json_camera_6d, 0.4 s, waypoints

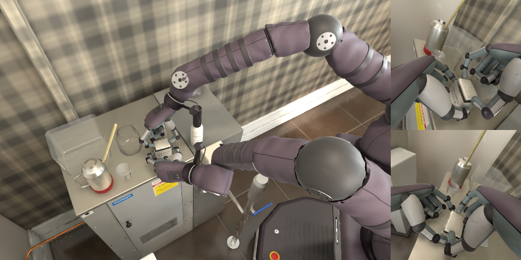R -110 53 897, 2 79 61, -94 23 -27, 26, tips 15 13 123, 15 72 123, 7 37 66, -9 37 58, -23 36 52. L -112 71 908, -30 -38 87, 94 -26 21, 34, tips 15 -5 140, 15 -73 141, 7 -36 71, -9 -33 63, -22 -33 56. Camera 800, 1 -60 -80
{"right": {"position": [-0.110, 0.053, 0.897], "rotation": [0.352, 0.567, -0.744, -0.936, 0.230, -0.268], "gripper": 0.026, "thumb": [0.015, 0.013, 0.123], "index": [0.015, 0.072, 0.123], "middle": [0.007, 0.037, 0.066], "ring": [-0.009, 0.037, 0.058], "little": [-0.023, 0.036, 0.052]}, "left": {"position": [-0.112, 0.071, 0.908], "rotation": [-0.148, -0.888, -0.436, 0.942, -0.261, 0.212], "gripper": 0.034, "thumb": [0.015, -0.005, 0.140], "index": [0.015, -0.073, 0.141], "middle": [0.007, -0.036, 0.071], "ring": [-0.009, -0.033, 0.063], "little": [-0.022, -0.033, 0.056]}}

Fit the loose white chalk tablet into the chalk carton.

{"right": {"position": [-0.112, 0.055, 0.899], "rotation": [0.336, 0.573, -0.747, -0.938, 0.272, -0.214], "gripper": 0.011, "thumb": [0.015, 0.023, 0.120], "index": [0.017, 0.061, 0.119], "middle": [0.007, 0.037, 0.066], "ring": [-0.009, 0.036, 0.059], "little": [-0.023, 0.036, 0.053]}, "left": {"position": [-0.112, 0.071, 0.908], "rotation": [-0.148, -0.887, -0.436, 0.941, -0.262, 0.213], "gripper": 0.019, "thumb": [0.015, -0.009, 0.140], "index": [0.015, -0.069, 0.140], "middle": [0.007, -0.036, 0.071], "ring": [-0.009, -0.034, 0.063], "little": [-0.022, -0.033, 0.056]}}
